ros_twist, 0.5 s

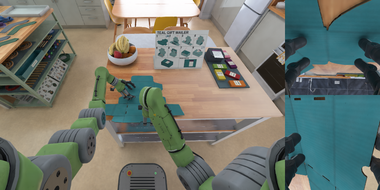R 406 -32 111, 21 1 -98, -98 0 -21, 94, tips 18 -54 147, 18 56 147, -18 56 146, -18 -54 147. L 619 75 29, 0 -67 -74, 100 1 -1, 75, tips 18 45 146, 18 -46 146, -18 -45 147, -18 45 147. Base. Head 0 55. Camera 100 -1 733, 58 0 -82, 0 -100 0

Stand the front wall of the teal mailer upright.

right_twist: {linear: {x: 0.197, y: -0.001, z: 0.149}, angular: {x: 0.00, y: 0.12, z: 0.00}}
right_gripper: {position: 0.090}
right_thumb: {thumb_x: 0.000, thumb_y: 0.000, thumb_z: 0.000}
right_index: {index_x: 0.000, index_y: -0.004, index_z: -0.001}
right_middle: {middle_x: 0.000, middle_y: -0.006, middle_z: 0.000}
right_ring: {ring_x: 0.000, ring_y: 0.000, ring_z: 0.000}
left_twist: {linear: {x: 0.001, y: 0.001, z: 0.000}, angular: {x: 0.00, y: 0.00, z: 0.00}}
left_gripper: {position: 0.060}
left_thumb: {thumb_x: 0.002, thumb_y: -0.002, thumb_z: 0.000}
left_index: {index_x: 0.000, index_y: 0.003, index_z: 0.001}
left_middle: {middle_x: 0.000, middle_y: 0.000, middle_z: 0.000}
left_ring: {ring_x: 0.000, ring_y: 0.000, ring_z: 0.000}
cmd_vel: {linear: {x: 0.000, y: 0.000}, angular: {z: 0.000}}
head: {pan: 0.00, tilt: 0.00}
